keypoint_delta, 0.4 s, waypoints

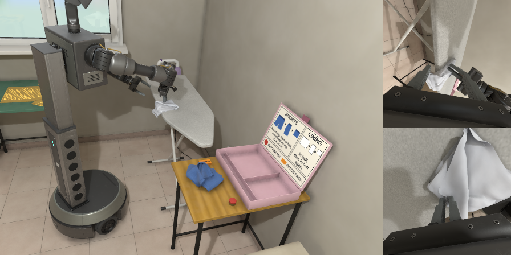R -114 942 1868, 4 97 24, -17 24 -95, 10. L -259 899 1918, 88 47 -4, 47 -88 -2, 77. Base. Camera 1049, 5 53 85, 100 -9 0

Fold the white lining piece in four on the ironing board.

R499501495499503491503498510 L500500500 B500500500
